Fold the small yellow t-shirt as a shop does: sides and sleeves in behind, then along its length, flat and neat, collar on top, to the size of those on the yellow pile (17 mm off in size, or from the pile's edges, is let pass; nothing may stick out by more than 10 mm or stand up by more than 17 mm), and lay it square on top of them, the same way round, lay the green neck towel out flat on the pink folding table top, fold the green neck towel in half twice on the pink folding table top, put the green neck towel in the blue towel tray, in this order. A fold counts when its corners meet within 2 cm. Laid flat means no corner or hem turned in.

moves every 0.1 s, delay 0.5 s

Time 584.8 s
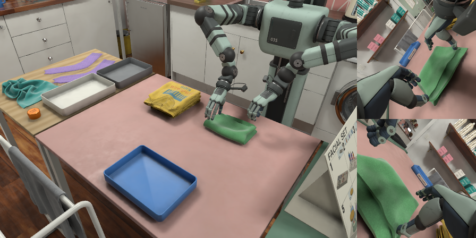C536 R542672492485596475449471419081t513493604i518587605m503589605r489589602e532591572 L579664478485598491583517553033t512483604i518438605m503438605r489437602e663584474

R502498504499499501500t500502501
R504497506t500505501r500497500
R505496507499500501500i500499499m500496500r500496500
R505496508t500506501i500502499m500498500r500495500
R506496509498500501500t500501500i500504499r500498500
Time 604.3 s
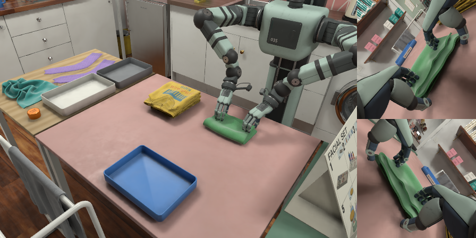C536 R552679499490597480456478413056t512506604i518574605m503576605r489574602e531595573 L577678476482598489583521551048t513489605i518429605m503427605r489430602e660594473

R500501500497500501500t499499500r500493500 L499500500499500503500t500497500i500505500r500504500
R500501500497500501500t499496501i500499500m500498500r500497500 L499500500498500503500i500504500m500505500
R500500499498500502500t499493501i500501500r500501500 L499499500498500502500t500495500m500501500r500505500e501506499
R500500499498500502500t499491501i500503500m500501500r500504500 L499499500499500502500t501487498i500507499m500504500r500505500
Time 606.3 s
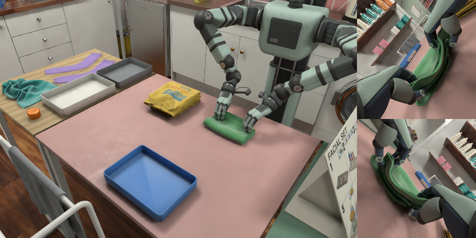C536 R550679495483592466459462417013t513529603i517554605m503556604r489554602e531596572 L574678474473595484581532550013t513472604i517447605m503445605r489450602e661598472

Rt499499501m500500501 Lt500501501
hold
Rt500499500
Lr500501500
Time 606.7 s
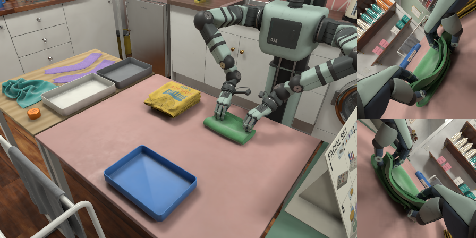C536 R550679495483592466459462417016t513526603i517554605m503556605r489552603e531596572 L574678474473595484581532550014t513473604i517448605m503445605r489451602e661598472

Rt500501500 Lt500498500m500501500
Rt500506499i500497500m500498499 Lt500495499i500502500m500502500
R500500500501500500500t501513496i500493498m501496498 Lt500494498i500503499
R500500500501500499500t501518494i500490498m501494498 Lt501489496i500506498m500504499r500501500
R500500500501500499500i500490497r500498499 L500499500500500499500t502484494i500510496m500506498
Lt502484494i500510497
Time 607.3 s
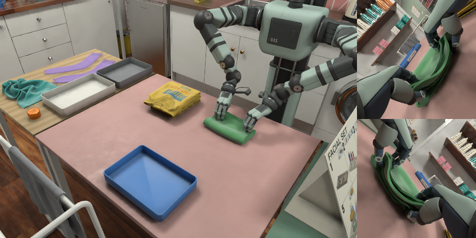C536 R550679495483592466459462417018t513524604i517555605m503556605r489552603e531596572 L574678474473595484581532550015t513474605i517448605m503445605r489452602e661598472

R500500501501500500500t502513495m500495498 L500499501
Rt502514495i499491497m500495498r501497500
R500500501m500494498 Lt501486494i499510496m501504498r500501500
L500499501
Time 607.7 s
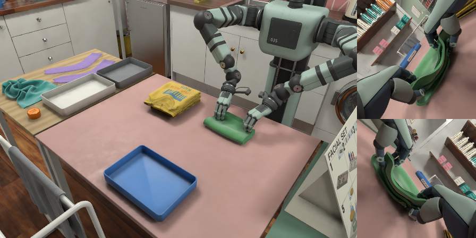C536 R550679495483593467458463417010t513531603i518553605m504554605r489552603e531596573 L574678474473595484581532550007t513469603i518450605m503447605r489452602e661598472

Ri500490497 Lm501505498
R500500501
Rt502514494 Lm500505499
Rm500494498r500497499
hold
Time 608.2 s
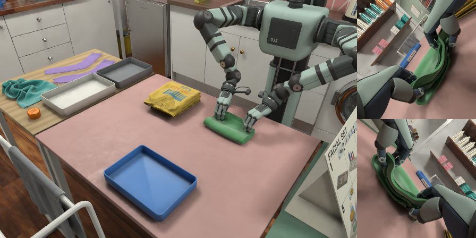C536 R550679495483593468459464417009t513531603i517552604m504553605r490551603e531596573 L574678474474595484581531550005t514467603i518450605m503449604r489453602e661598472

Lt501486494i499511496r500501500
Rt501515494
L501499500t501485494
R500498500 L501497500
R500495500 L500495500499500501500
R499493500499500500500i499490497 L499492500499500502500
R499491500498500501500 L499491500499500502500
R499490500497501501500 L499490499499500502500
R499489499 L499489499498500503500
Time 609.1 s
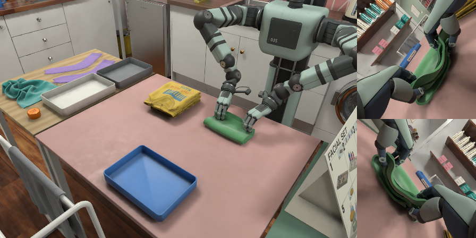C536 R550678495483593468459464417008t513531603i518552605m503553605r489550603e531596573 L574678474474595484581531550004t514467603i518450605m504449605r489455602e661597472

R499489499498500501500m500495498 L499489499498500503500
R499489499498500502500 L500490499499500502500
R499489499498500501500 L500490500499500502500
R500490499498500501500 L499490500498500502500
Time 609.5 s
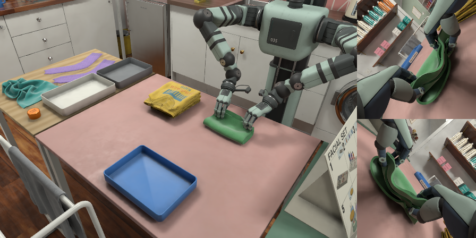C536 R549675494482592465458461418007t513532603i518551605m503552605r489549603e530594574 L573674474471594482580534549004t514466603i518450605m504449605r489455602e662596472

R500491500498500501500 L499491500498500502500m500505498
R500492500498500501500 L500492500499500502500
hold
R500498501
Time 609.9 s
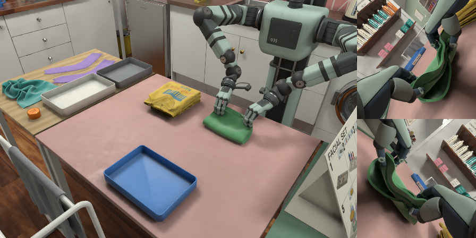C536 R548671494481591463459459419007t513532603i518551605m503552605r489549603e530592574 L573670473468593481579537548004t514466603i518450605m504449605r489455602e663594472

hold
L500499501
hold
R500497500499500500500 L500497500499500501500
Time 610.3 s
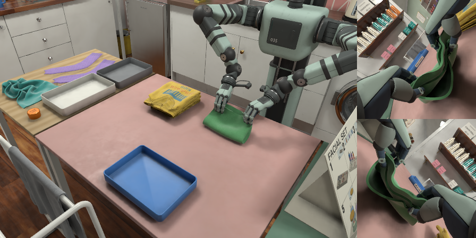C536 R548668493480590461460456420007t513532603i518552605m503552605r489549603e530591575 L572667473465591479578541548004t514466603i518450605m503449605r489455602e664593472

R499494499498500501500 L500494499498500503500
R498492499497500502500 L499492498498500504500
R498491498497500502500 L498491498498500504500
R498490497497500501500 L498490498497500504500e504503499
R497490497496500502500 L498490498497500504500e504504499
R497489497496500502500 L498490497497500505500e502500499
